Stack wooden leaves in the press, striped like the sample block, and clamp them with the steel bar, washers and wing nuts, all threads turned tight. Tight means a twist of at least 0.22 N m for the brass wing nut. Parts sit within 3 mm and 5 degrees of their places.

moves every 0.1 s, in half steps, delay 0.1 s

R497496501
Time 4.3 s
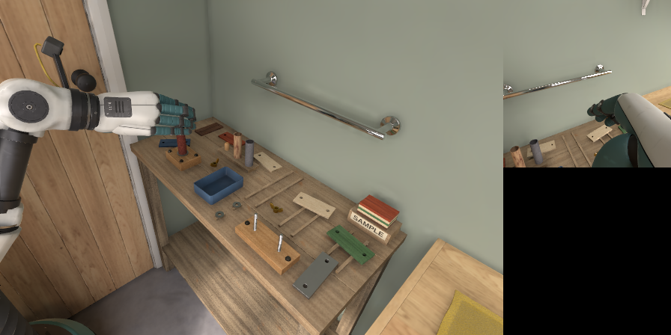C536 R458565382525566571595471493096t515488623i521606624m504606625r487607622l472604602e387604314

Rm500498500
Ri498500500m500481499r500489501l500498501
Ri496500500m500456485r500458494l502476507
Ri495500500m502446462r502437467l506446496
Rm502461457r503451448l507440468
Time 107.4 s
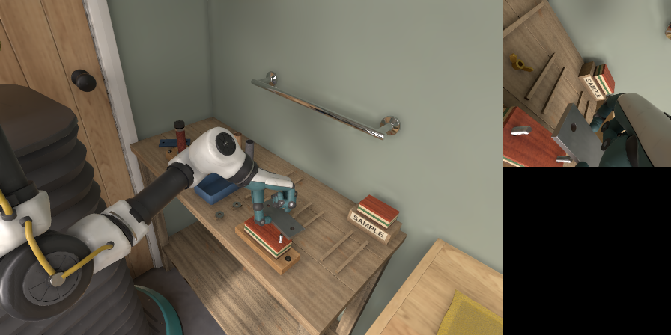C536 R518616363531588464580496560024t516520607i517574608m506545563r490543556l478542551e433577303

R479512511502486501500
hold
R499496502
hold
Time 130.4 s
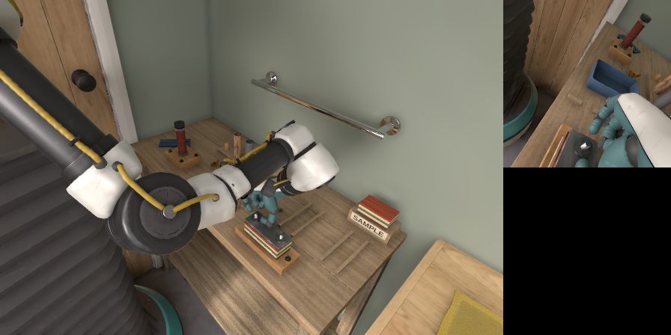C536 R508625373489599489434500575019t517523607i517571608m506543574r490541565l479539559e470564315

R499458509503498499500t500502500i500499500r500500501
R497456538509490496500t500503499i500497499m500500499l500500499
R492464573516482493500t500503500i500497500m500500501l501500500
R483478595520478491500t500502499m500500499
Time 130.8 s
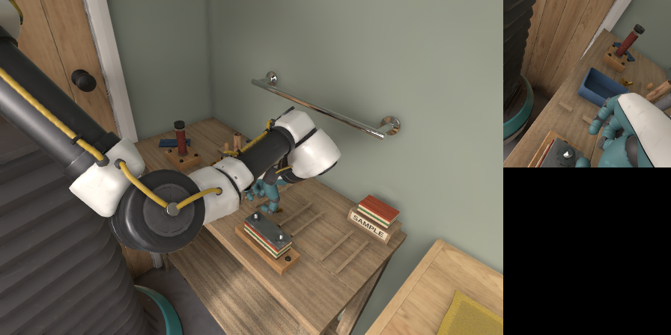C536 R508618381492600495429497570015t517526606i517568607m506543574r490541566l479539559e471563318

R475490605521476489500t500501500m500500501l500500501
R468500605521474489500i500498499m500500499l500500499
R462506602521476492500i500500501m500500501l500500501
R457508598521476492500t500499500i500501500l500500501
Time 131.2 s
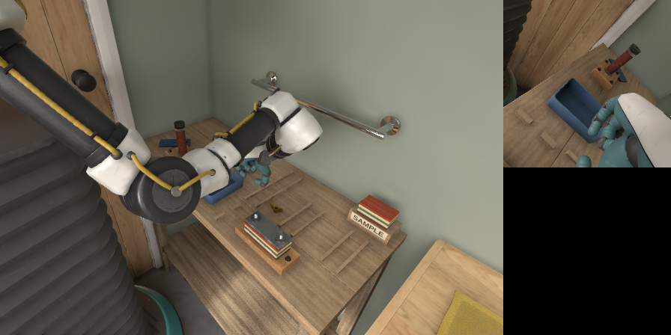C536 R502618404498599510417493556013t517527606i517567607m506543574r490541566l479539559e466569336

R456510597521476489500i500501500l500500501
R453512598521476489500
R450514596521478489500l500500499
R447516592519478488500
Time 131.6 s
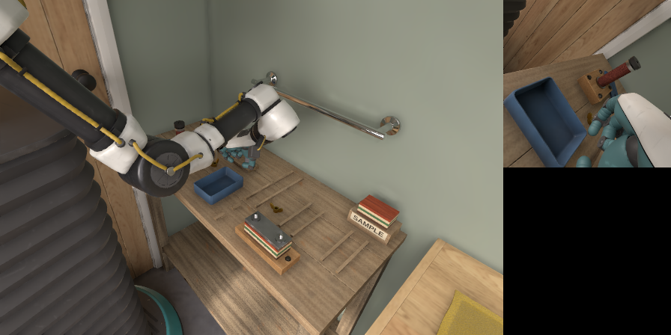C536 R493621425501597525408491539015t517526606i517568607m506543575r490541566l478539560e458570354

R445520588519478488500
R440528581519478488500
R438536570519480488500
R444538552517484492500
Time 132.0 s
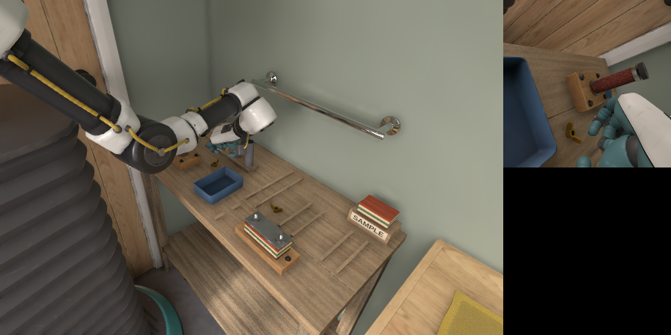C536 R481627443504592538403495523015t517526606i517568607m506543575r490541566l478539559e449569367

R457534535513488494500
R473520516508492495500
hold
hold
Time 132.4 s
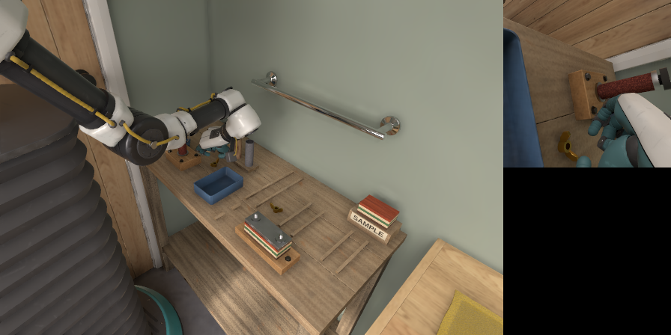C536 R475632448504590544401497516015t517526606i517568607m506543575r490541566l478539559e446569370

hold
hold
R498514499
R498530499499502502500
R498534499
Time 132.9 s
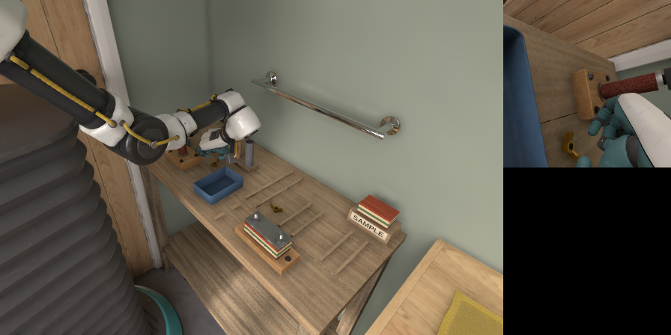C536 R475636448504590544402496517015t517526606i517568607m506543575r490541566l478539559e447568371

R498528499
R498522499
R498516499
R497506501
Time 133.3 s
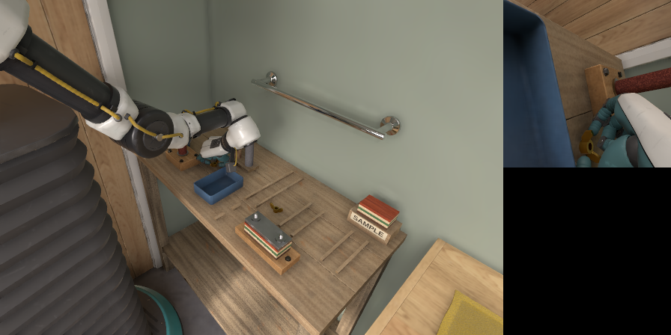C536 R475642448504590544402496517015t517526606i517568607m506543575r490541566l478539559e449565373

hold
hold
Rt501505500i500495500
hold
Ri501495500
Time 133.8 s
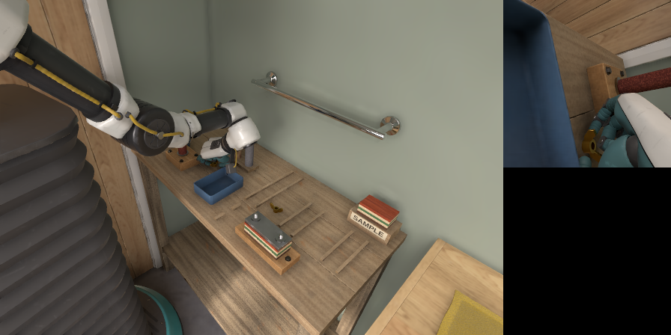C536 R475642448504590544402496517011t517528606i517566608m506543575r490541566l478539559e449565374

Ri501495500
Ri501495500
Rt500502500i500495500
Rt500503500i500495500
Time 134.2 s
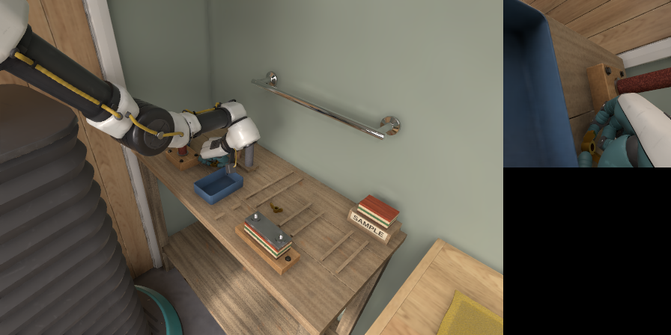C536 R475642448504590544402496517005t517531606i518560607m506543575r490541566l478539559e449565374

Ri500500501
Rt500501499i500499499m500500499
Rt501503498i501497498m500500497r500500497l501501498
Rt501504498i501495497
